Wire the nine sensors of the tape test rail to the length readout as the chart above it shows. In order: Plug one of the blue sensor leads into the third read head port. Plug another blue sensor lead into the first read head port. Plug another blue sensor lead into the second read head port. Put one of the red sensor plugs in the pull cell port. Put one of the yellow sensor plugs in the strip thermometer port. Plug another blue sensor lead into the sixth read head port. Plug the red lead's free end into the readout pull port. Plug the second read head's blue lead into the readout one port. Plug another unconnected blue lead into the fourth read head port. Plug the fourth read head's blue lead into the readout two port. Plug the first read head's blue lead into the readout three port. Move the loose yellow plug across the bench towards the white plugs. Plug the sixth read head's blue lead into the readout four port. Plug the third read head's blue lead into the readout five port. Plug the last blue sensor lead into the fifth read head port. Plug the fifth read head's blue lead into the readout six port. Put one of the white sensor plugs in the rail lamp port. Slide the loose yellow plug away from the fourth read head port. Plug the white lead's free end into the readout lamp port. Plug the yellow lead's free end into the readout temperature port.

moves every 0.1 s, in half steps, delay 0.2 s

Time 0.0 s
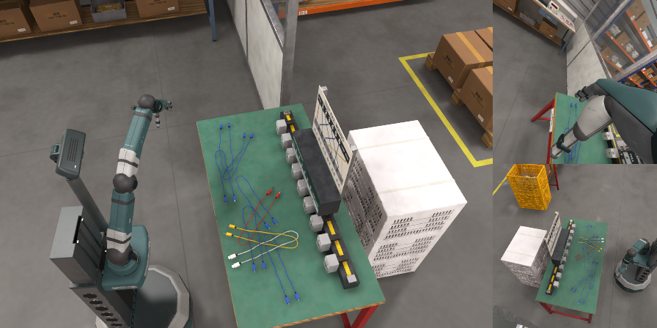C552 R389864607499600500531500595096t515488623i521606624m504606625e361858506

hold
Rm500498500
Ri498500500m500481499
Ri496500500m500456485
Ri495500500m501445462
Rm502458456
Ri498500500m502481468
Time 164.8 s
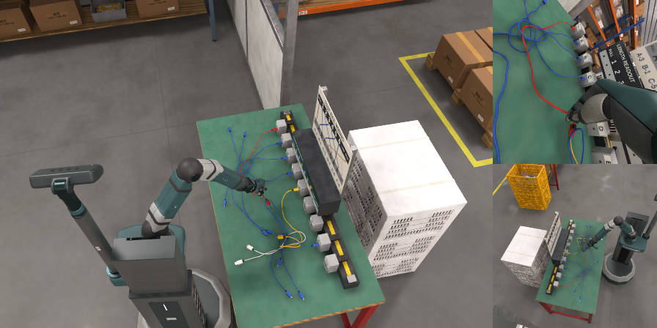C552 R508940542527594481553501585000t515543625i516553626m506545563e436820494

R497504525485470487500
R498504524486470486500
R497506523485470484500
R497508523485470484500
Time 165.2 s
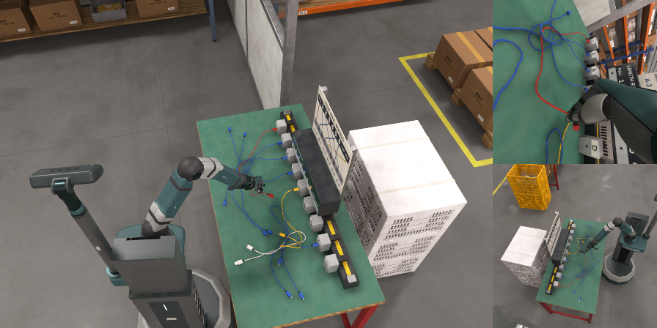C552 R509941546542588479534507594000t515543625i516553626m506545563e436822497

R497510523485472484500
R494516523486472486500
R491524522486472486500
R487540518490478487500
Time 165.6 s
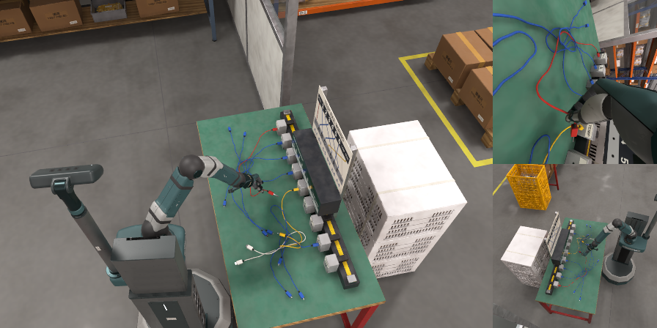C552 R508943551556580480514515598000t515543625i516553626m506545563e437824500

R480554511496486493500
R474552505499492499500
R473542501500496500500
R473532495500496500500
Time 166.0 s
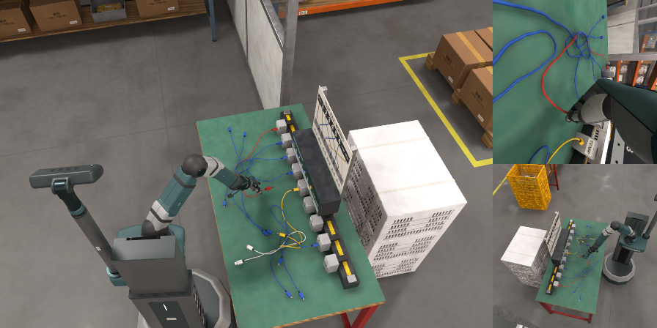C552 R505953553563576483504519598000t515543625i516553626m506545563e440829505

R473526495
R472522497500498500500
R470520495500496500500
R472516494
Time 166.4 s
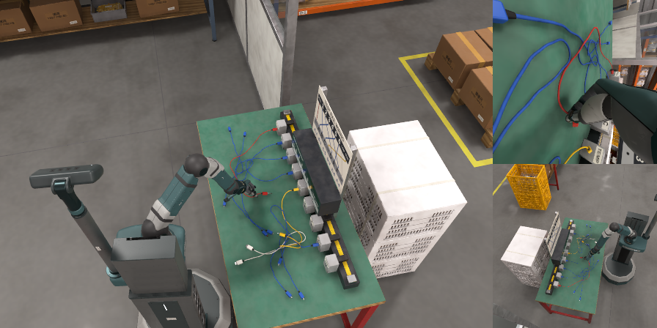C552 R499959552563576484502519598000t515543625i516553626m506545563e440831507

R476510495500498500500
R483506497
R490502498
R494502500
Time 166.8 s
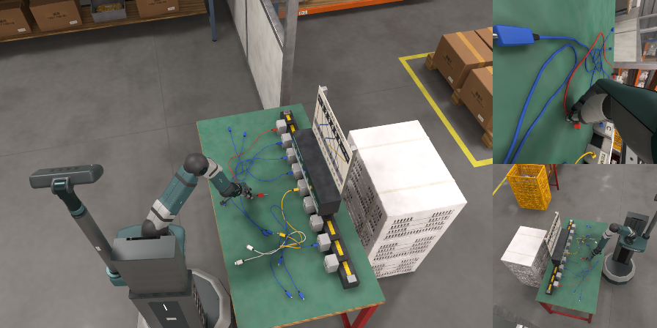C552 R494961551564576485500519598000t515543625i516553626m506545563e440832509

R496502498500500500500t501511496i502488496
Rt501510497i502490497
Rt501511496i502489496
Rt501512496i502489496
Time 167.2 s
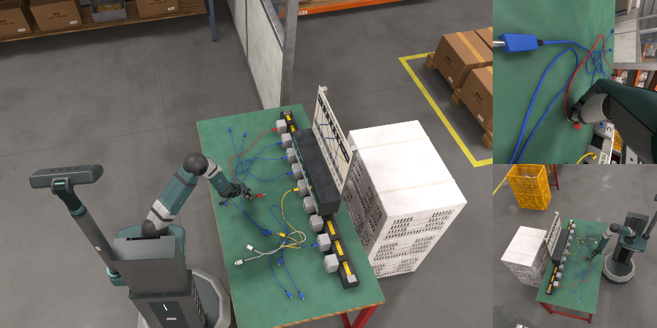C552 R494961551564576486500519598000t515542626i517552626m506545563e440831509

Rt501513496i502488496
Rt501513496
hold
hold
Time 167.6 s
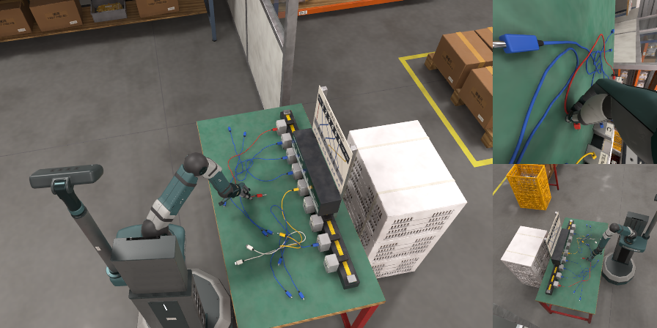C552 R494961551564576486500519598000t515542626i517552626m506545563e440831509

hold
Rt500505498i500496498m500499503
Rt500492499i499508500m500498507
Rt500487499i498516500m500500508
Rt500482499i498518500m500500509
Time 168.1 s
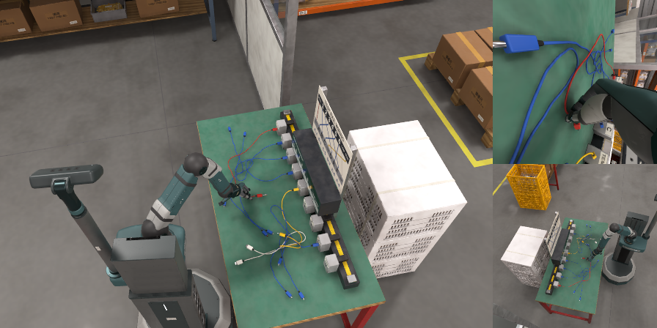C552 R494961551564576486500519598000t515539625i516554625m506543567e440831509

Rt500486499i499517500
Rt500493500i499514500m500500502
R501502501i500511500m500500501
Ri500510500
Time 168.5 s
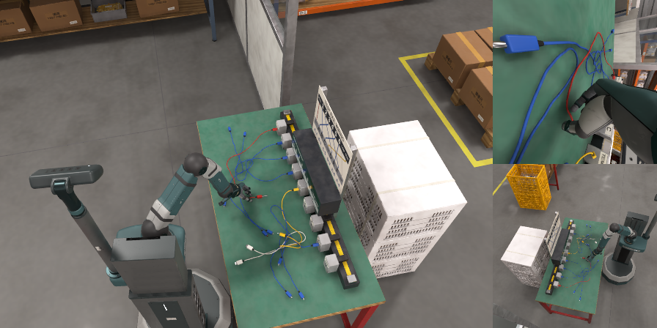C552 R494961551564576486500519598016t515524624i515567624m506544574e440831509

Rt500501500i500507501
hold
Ri500504502
Ri500503502
hold
R503500500i500502501
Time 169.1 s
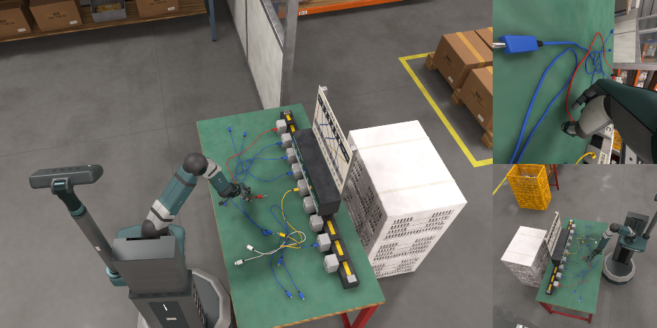C552 R493961551564576486500518598018t515525625i515571625m506544575e439831509

R503478500
R503452500i501501501
R500434500i500497500
R499434499i500496499
R501448499i500496499
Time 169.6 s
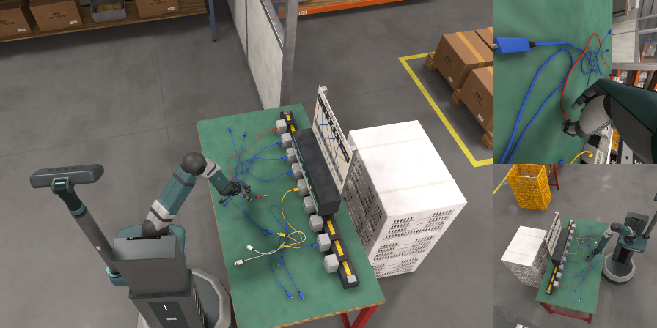C552 R494952551564576486500519598019t515525624i515573626m506544575e435825505

R501466499
R501482499
R500490500
hold
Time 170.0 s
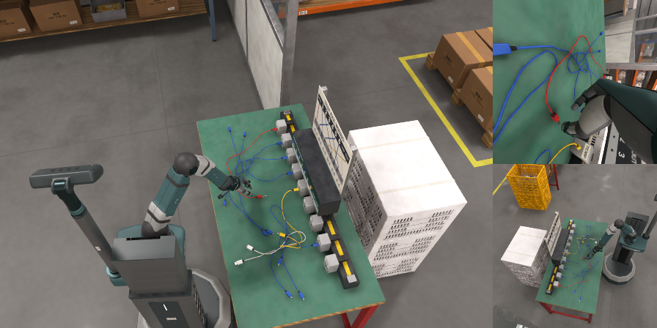C552 R493944551564576486500519598017t515525624i515569625m506544575e431820501

hold
hold
R500490480506510503500
R501476458513524507500
